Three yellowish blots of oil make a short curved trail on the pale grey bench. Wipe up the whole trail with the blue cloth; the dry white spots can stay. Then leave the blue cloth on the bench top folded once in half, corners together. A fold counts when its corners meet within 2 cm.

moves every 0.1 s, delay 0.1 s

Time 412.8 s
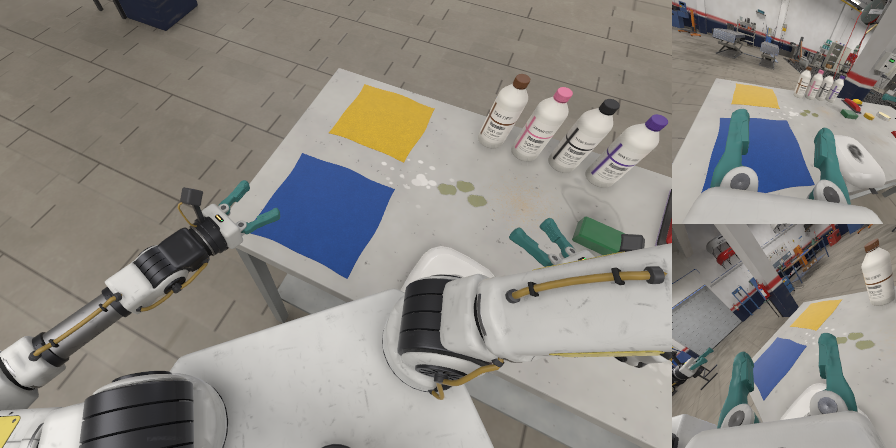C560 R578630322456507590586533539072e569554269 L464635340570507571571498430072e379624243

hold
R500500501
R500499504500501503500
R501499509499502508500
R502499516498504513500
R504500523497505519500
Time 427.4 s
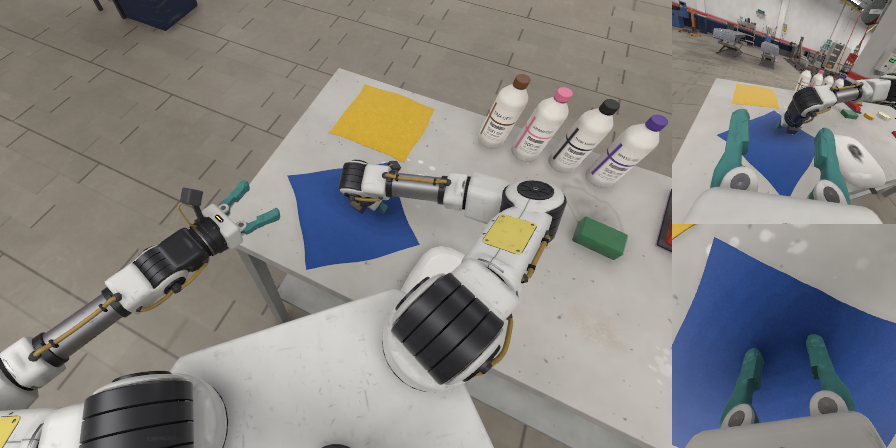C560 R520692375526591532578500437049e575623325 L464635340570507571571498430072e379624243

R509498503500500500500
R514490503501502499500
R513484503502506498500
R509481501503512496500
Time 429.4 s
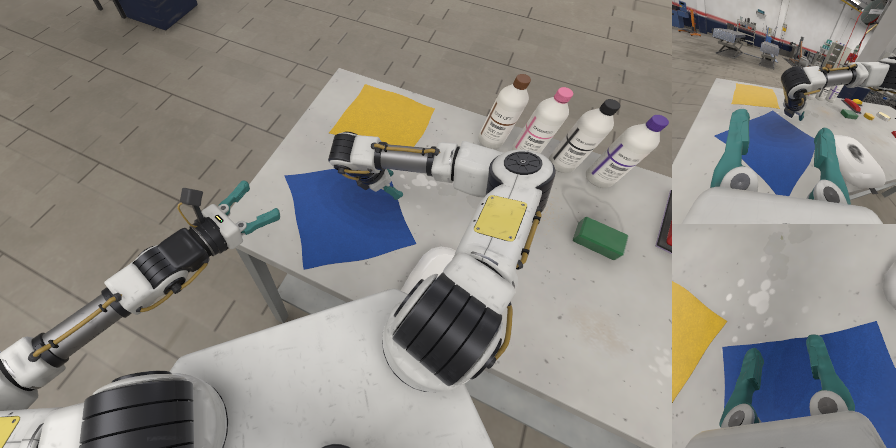C560 R532678377558580517527500404049e568615331 L464635340570507571571498430072e379624242

R474522486498499508500
R478523488498499508500
R485523491498499507500
R493519495499499505500
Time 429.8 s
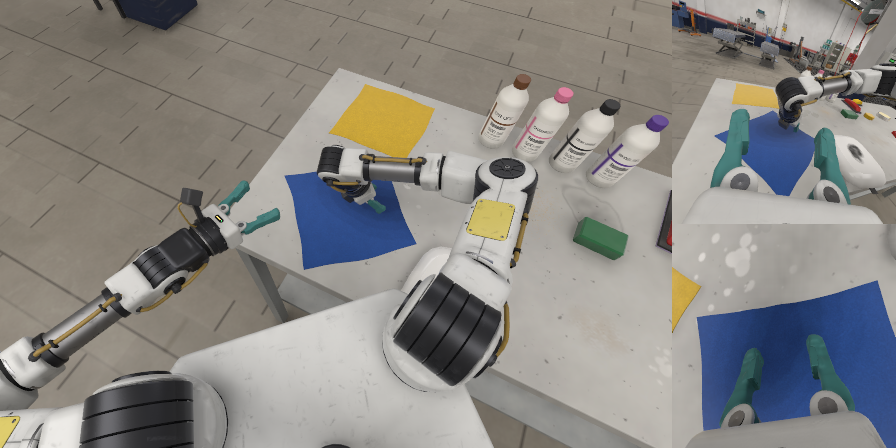C560 R522687372550585515528500404049e565620333 L464635340570507571571498430072e379624242

R498513497
R504506497500501501500
R509502496500503500500
R515502495500505500500
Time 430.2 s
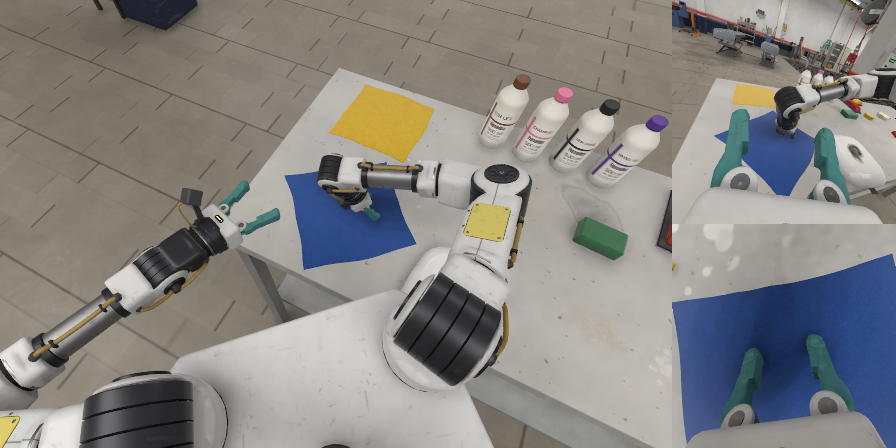C560 R521692371546587514529500404049e565623332 L464635340570507571571498430072e379624242

R521502494500506500500
R527502495500506500500
R532502497500505500500
R539502502
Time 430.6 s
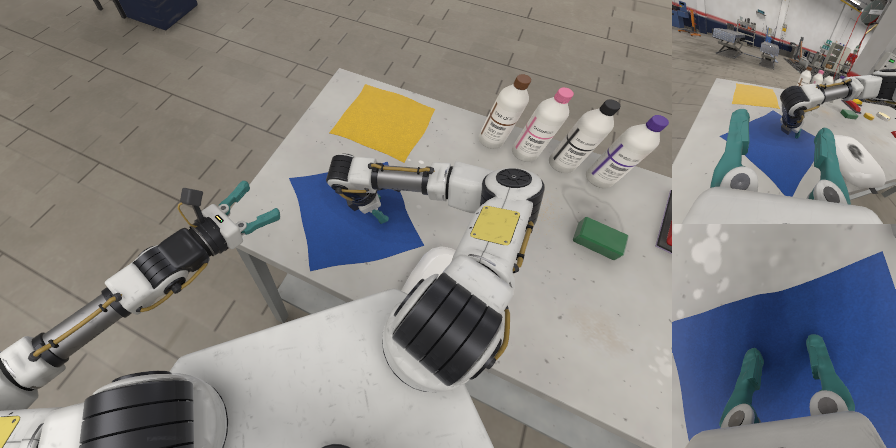C560 R527692369547588511522500402049e570623329 L465635340570507571571498430072e379624243

R543502507
R548502511e522492481
R550502513500499499500e521494480
R553502512
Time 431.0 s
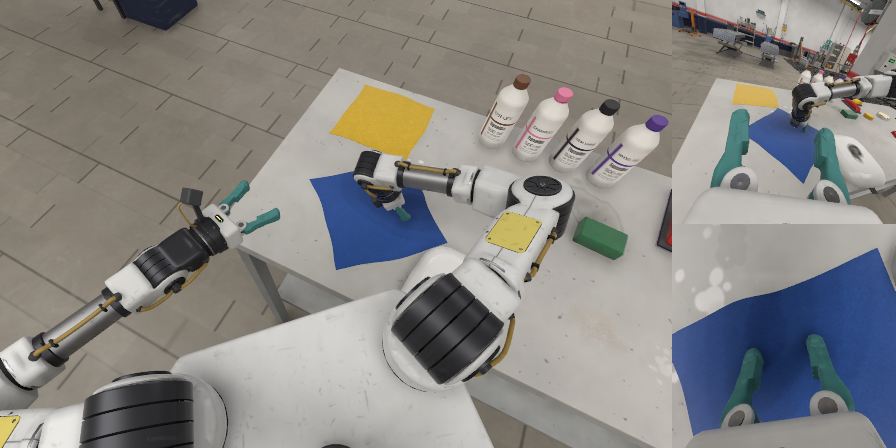C560 R542692371547588509519500402049e578619323 L465635340570507571571498430072e379624243

R554502510
R554502508500501500500
R554502506500502500500
R554502504
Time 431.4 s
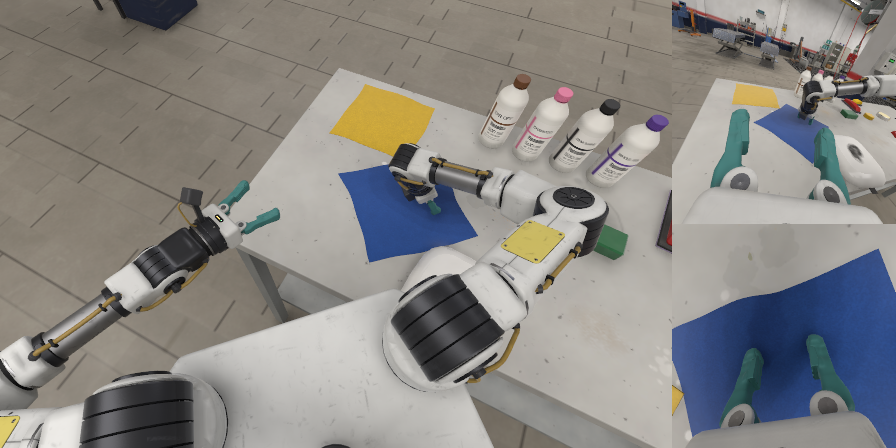C560 R562692376547588510520500402049e585616315 L464635340570507571571498430072e379624243

R553502503500502499500
R548502503
R542502502500502500500
R533502501
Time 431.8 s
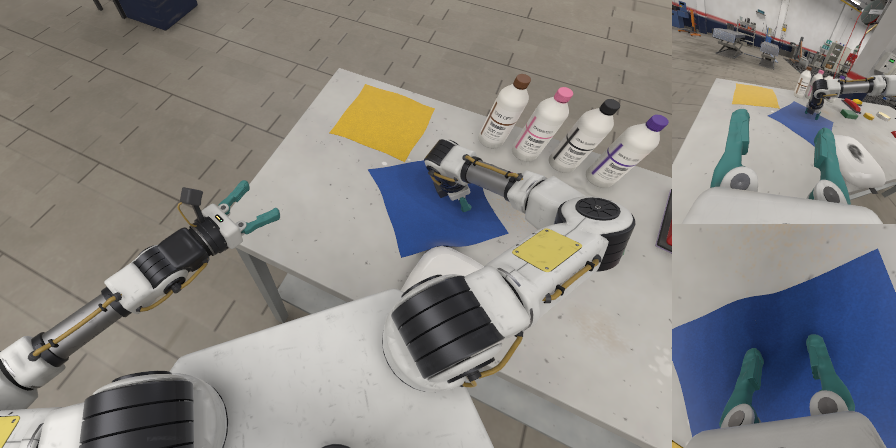C560 R581692377548588508518500402049e589614309 L464635340570507571571498430072e379624243

R524502499
R508502497500501499500
R494502495500502499500e500506499
R484502496e498506503
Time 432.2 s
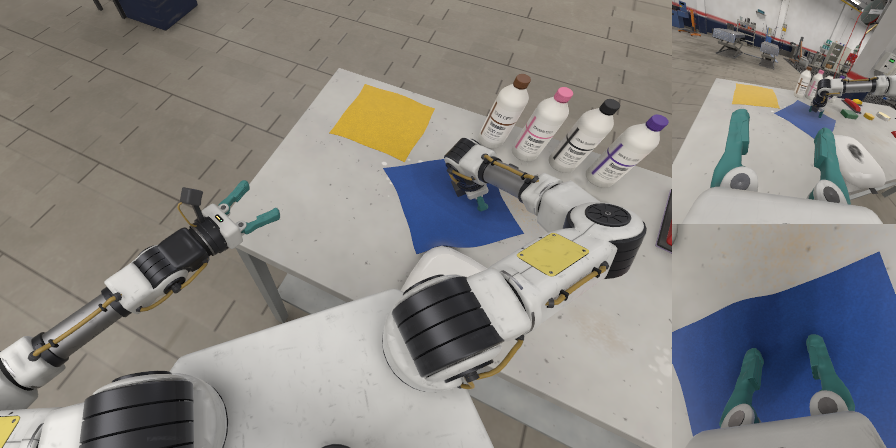C560 R590692377547588508516500401049e591613307 L464635340570507571571498430072e379624243

R481502498500499500500
R493502502500497500500
R509502504
R518502503
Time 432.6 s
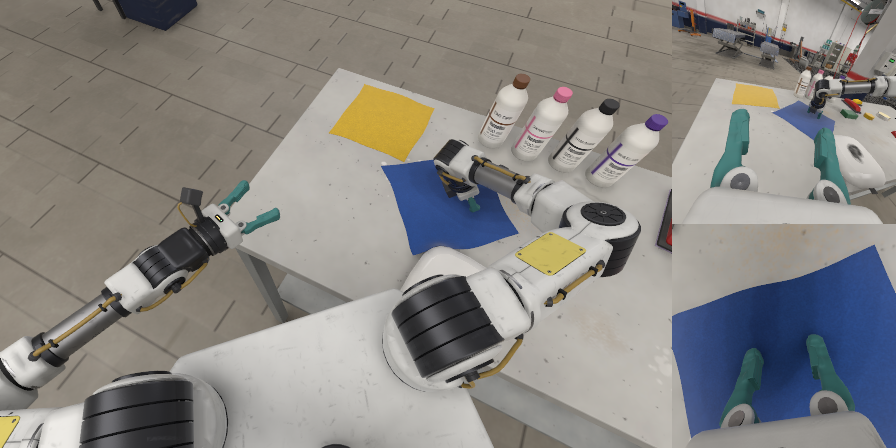C560 R585692377548587508517500401049e590614308 L464635340570507571571498430072e379624243

R518502500500501501500
R506502498
R492502497
R477502496
